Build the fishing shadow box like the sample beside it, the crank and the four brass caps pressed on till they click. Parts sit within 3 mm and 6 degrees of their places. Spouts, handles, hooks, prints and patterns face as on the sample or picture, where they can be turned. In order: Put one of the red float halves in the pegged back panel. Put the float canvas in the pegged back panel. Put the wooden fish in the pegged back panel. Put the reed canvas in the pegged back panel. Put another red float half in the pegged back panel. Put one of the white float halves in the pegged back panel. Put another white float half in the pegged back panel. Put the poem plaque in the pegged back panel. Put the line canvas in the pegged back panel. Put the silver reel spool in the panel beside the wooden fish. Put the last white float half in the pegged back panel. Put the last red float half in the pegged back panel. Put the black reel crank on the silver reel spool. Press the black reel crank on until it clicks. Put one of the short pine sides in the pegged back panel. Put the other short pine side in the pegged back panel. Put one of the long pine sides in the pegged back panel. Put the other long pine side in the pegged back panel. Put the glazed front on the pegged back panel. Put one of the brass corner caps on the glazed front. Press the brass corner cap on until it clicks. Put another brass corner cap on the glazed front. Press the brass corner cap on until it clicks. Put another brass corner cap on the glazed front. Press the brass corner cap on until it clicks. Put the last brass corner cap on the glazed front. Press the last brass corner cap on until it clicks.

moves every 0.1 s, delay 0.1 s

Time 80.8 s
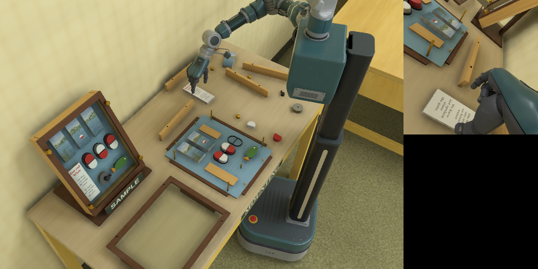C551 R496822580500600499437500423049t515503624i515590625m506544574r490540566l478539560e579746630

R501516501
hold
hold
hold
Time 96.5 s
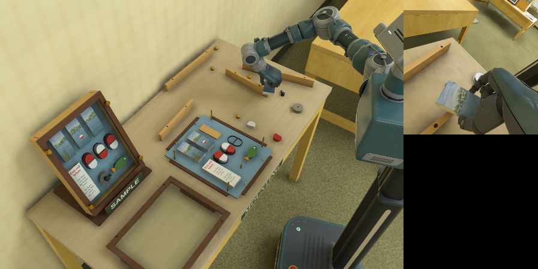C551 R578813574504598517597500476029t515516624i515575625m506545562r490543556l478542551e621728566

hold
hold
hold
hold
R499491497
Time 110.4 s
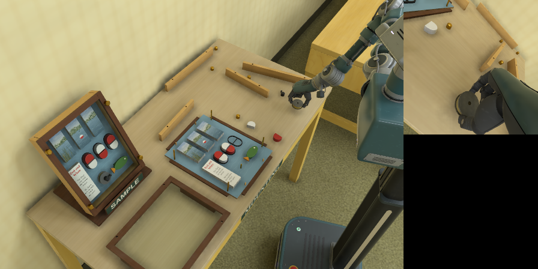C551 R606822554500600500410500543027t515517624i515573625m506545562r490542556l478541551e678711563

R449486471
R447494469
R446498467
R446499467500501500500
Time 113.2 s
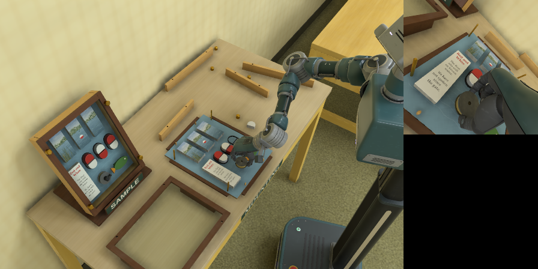C551 R539825475501600499410501543027t515517624i515573625m506545562r490542556l478541551e594761540

R501506499
R501506499
R501506499
R501506499
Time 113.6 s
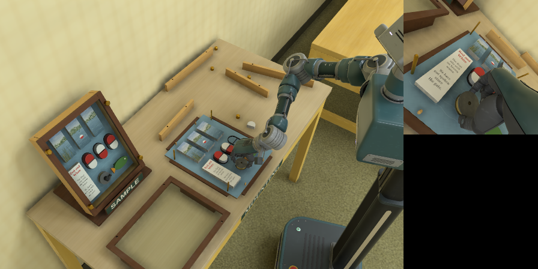C551 R539828475501600499410502543027t515517624i515573625m506545562r490542556l478541551e595762539

R500506498
R500505498
R500505499
R501506499
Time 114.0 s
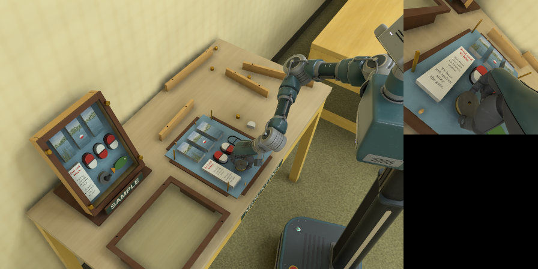C551 R539830475501600499410502543027t515517624i515573625m506545562r490542556l478541551e595763539

R501506499
R501506499e499500499
R500504499
R501504499
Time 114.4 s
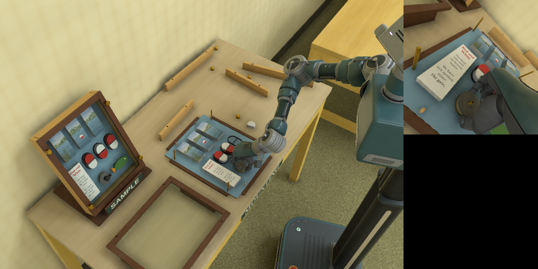C551 R539832475501600499410501543027t515517624i515573625m506545562r490542556l478541551e595763538

R501504499
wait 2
R501502499t501508499i501493499
R501500500500500500500t500501500i500500501
R501499500t500499500i500501500
Rt500499500i500501500
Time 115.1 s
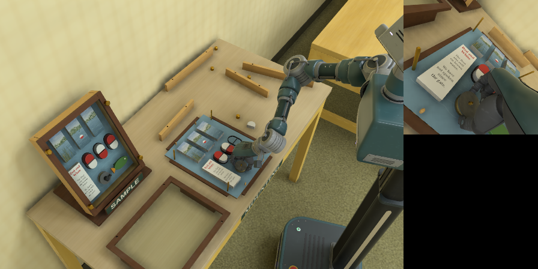C551 R539832475501600499410501543029t515516624i515575626m506545562r490542556l478541551e595763538

Rt500498500i500502500
Rt500498500i500503500
Rt500494500i500507500m500499504r500499504l500499502
R500498499t500496500m500499506l500498505
R501488500i500504500m500500506r500499507
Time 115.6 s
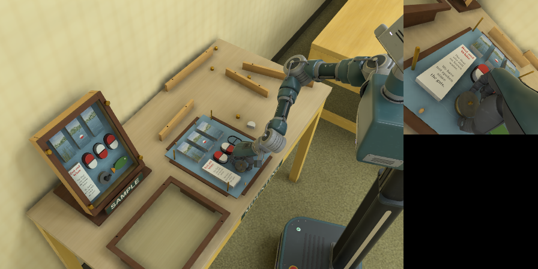C551 R539832475501600499410501543036t515511624i515580625m506544565r490541558l478541553e595763538

R502477503m500500506
R505473517502500499500i500501500m500500505r500500504l501500502e504482517
R509478533505499498500m500499504r500500502e511477525
R513486547508498497500r500500502l500500502e519476530
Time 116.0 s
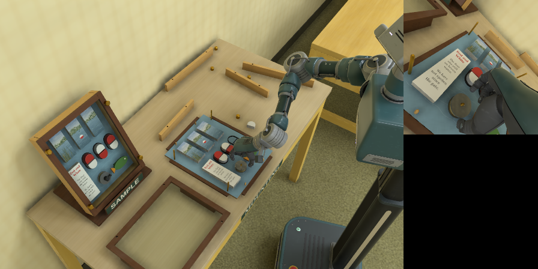C551 R540824480502600501410501543038t515510624i515583625m506544572r490540564l479539557e597757544

R515492553510497496500m500500501l500500502e525478530
R515497556511497495500e526479527
R515499556512497495500e527480525
R515501556512497495500e528481522
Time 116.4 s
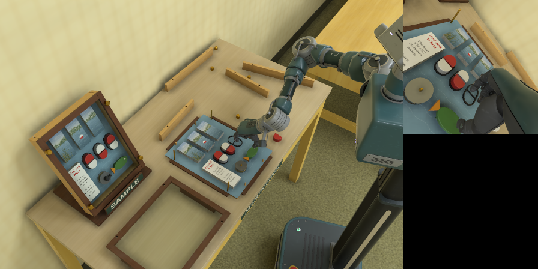C551 R546821502507599514408501540038t515510624i515583625m506543574r490540566l479539559e607748556

R515502555512497496500e529483520
R514505551510498497500e528486516
R512508543508498497500e524491512
R509513530e517496507
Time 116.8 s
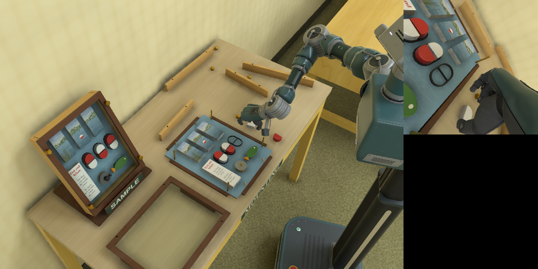C551 R552822524511595528407500536038t515510624i515583625m506544574r490540566l479539559e618743562

R505516518e510501503
R503512508501500500500e505502501
Re501501500
hold
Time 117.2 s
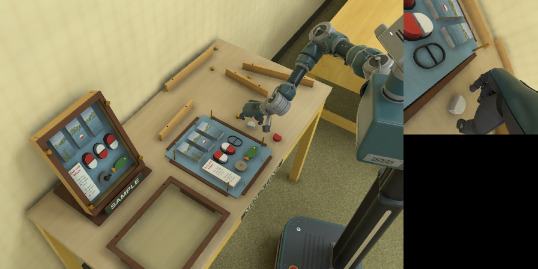C551 R554828531512594531406501535038t515510624i515583625m506544574r490540566l479539559e620743563

hold
hold
R500502498t500505500i500495500
R501506497
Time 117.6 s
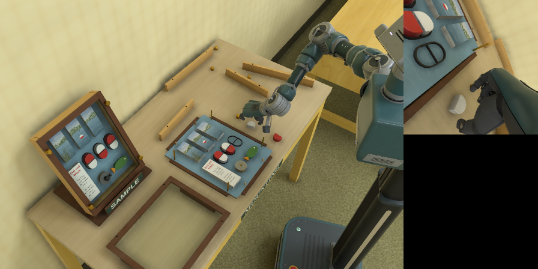C551 R554828531512594531406500535037t515511624i515582625m506544574r490540566l479539559e620743563

R501509497501501500500t500505500i500495500
R501509497t500504500i500495500
R501507498t500504500i500494500
R501505499t500504500i500494500
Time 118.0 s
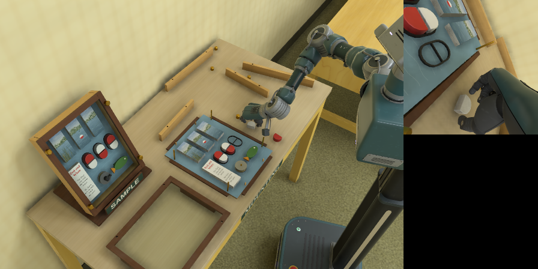C551 R554831530513594532407500536027t515517624i515575626m506544574r490540566l479539559e619746562

R501503499t500504500i500494500
R500502499t500504500i500494500
Rt500504500i500494500
Rt500501500i500498500
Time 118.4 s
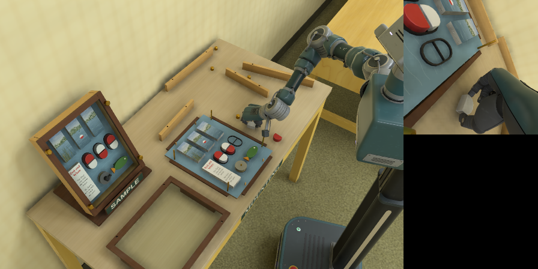C551 R554832531513594532407500536021t515520624i515569626m506543574r490540566l479539559e619746561

Rt501507499i501493498m500500499r500500499
Rt501514497i502487496m500500497r500500497l500500497
Rt502518496i503483495m500500497l501500497
Rm500500497r500500497
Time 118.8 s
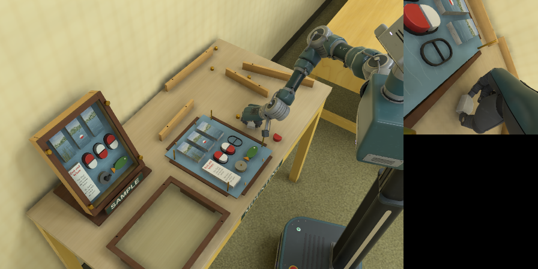C551 R554832531513594532407500536019t515522624i515567625m507544571r490540564l479539557e619746561

Rt501518496i502483495m500500497r500500497l501501498
R501495499m500500497l500500498
R501486498m500500497r500500497l500500498
R500479497500504500500t502518496m500500497l500500498
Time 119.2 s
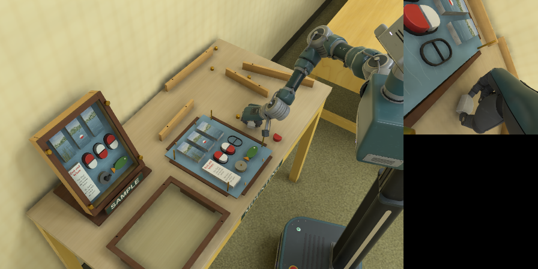C551 R554830530513594532407500536019t515522624i515567625m507544568r490540560l479540554e619745562

R498478496500512500500m500500497r500501497l500501498
R496481494500520500500e482500493
R493483492500526500500m500501498r500501498l500501498
R492486490500530500500
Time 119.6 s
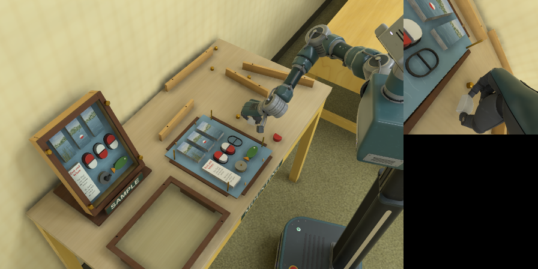C551 R553823529520594528418500557019t515522624i515567625m507544564r490541557l479541552e613745560

R492489489500531499500
R492492488501531499500m500501499r499501499l500501499
R491494488501531499500e472512479
R491496487500531499500e473510478
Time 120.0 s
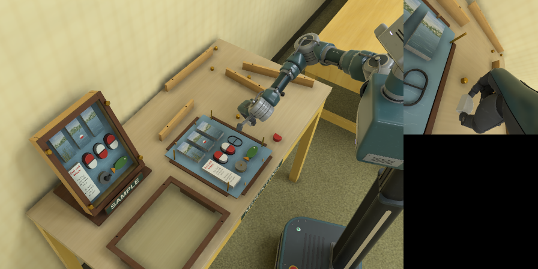C551 R550819524530594517450501586019t515522624i515567625m507545563r490542556l478542551e602751552

R491496488500531499500e472501480
R492498487500531499500e471493481
R491499488500531500500e470486482
R491499488500531500500e472484482
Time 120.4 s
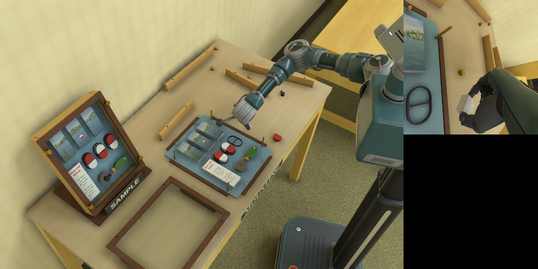C551 R546819519535593502491501600020t515522624i515567625m507546563r490542556l478542551e591749544

R492500488500531500500e475484483
R492501487500531499500e476484482
R491502486500530499500e479485482
R491502486499529500500e480487482
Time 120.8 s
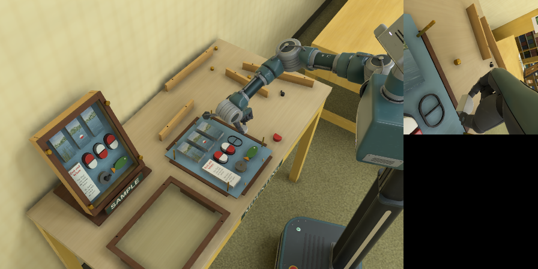C551 R542819514534593487533501594020t515522624i515567625m507546563r490542556l478542551e581743537

R492505486499526500500e483489483
R493508488500520500500e487496484
R495513490500512500500e492505486
R498513494
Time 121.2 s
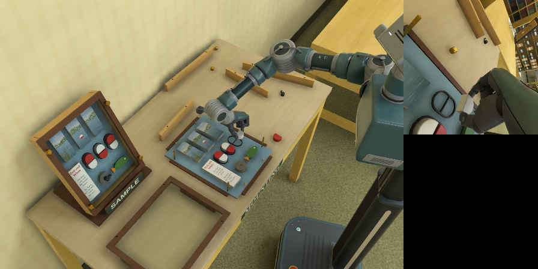C551 R539823509529593478558501581020t515522624i515567625m507546563r490542556l478542551e576741531

R500508497
R501502499500500500500
R501499499
hold
hold
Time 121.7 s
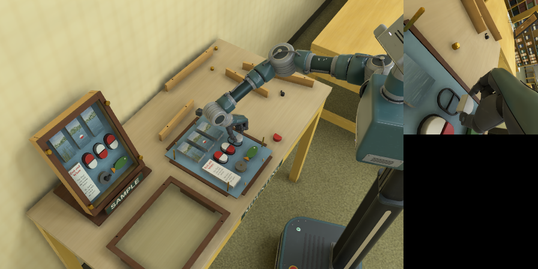C551 R538825508529593477559501580020t515522624i515567625m507546563r490542556l478542551e576742530

hold
R500501499499501500500
R499503499499502499500
R499506499
R500508499
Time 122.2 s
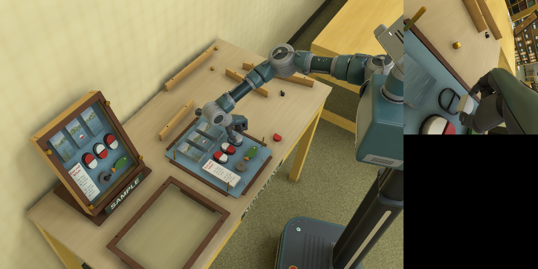C551 R538826508529593476561501579020t515522624i515567625m507546563r490542556l478542551e575743529

R500510499
R501510499
R501510499
R501508499
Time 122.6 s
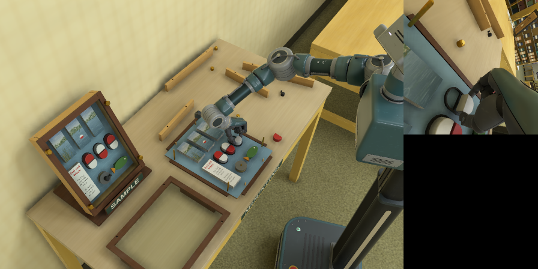C551 R538830508529593476561501579019t515522624i515567625m507546563r490542556l478542551e575746527

R500508499
R501508498
R501508499
R501508499
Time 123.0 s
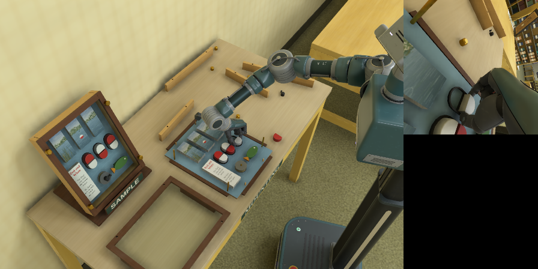C551 R538832508529593476561501579019t514522624i515567625m507546563r490542556l478542551e575747526

hold
hold
R501506499t502513498i502487497r500501500
R501504499t501504499i501495499
